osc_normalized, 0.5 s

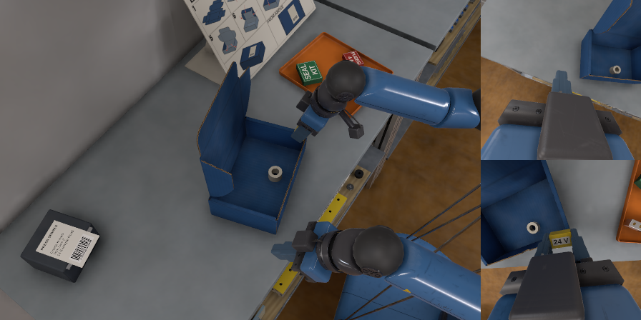R 466 -113 917, 33 -6 -94, -14 -99 2, 39. L 408 208 962, 69 -3 -72, -2 -100 2, 0. Base. Camera 323 530 1818, 23 -48 -85, -92 -38 -4

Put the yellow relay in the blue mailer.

[0.168, 0.666, -0.182, 0.010, 0.016, 0.194, 0.29, 0.000, 0.000, 0.000, 0.000, 0.000, 0.000, 1.00, 0.000, 0.000, 0.000]
